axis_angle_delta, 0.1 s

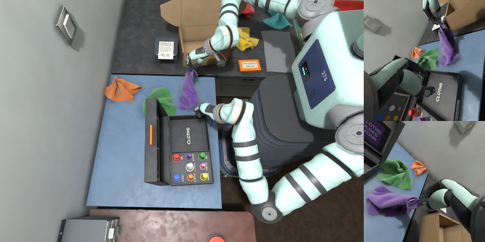R 465 -163 175, 0 0 -100, 98 -18 0, 0, tips 12 43 103, 18 53 105, 4 48 103. L 431 70 172, 0 0 -100, -82 58 0, 30, tips 13 -18 104, 17 -60 105, 4 -60 106. Base. Camera 539 379 870, -2 -39 -92, -100 1 2

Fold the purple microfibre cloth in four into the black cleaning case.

right position: 0.1 0.3 1.0; thumb: 0.2 1.1 -0.4; index: -0.1 -0.8 -0.2; middle: 0.1 -0.1 0.0
left position: 0.0 0.0 0.0; gripper: 2.9; thumb: 0.0 0.0 0.0; index: 0.0 0.0 0.0; middle: 0.0 0.0 0.0
base: 0.0 0.0 0.0
